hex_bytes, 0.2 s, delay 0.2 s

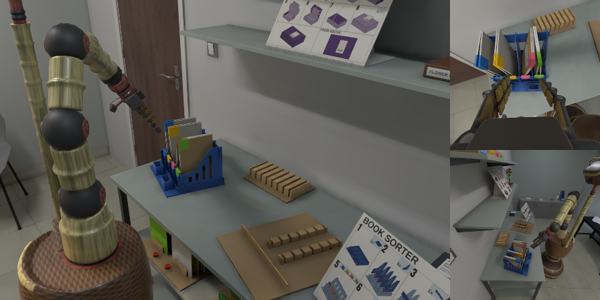R -298 624 1524, 47 84 26, 40 6 -91, 70. Base. Camera 917, 0 44 90, 100 1 0

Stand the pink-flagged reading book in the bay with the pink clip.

done
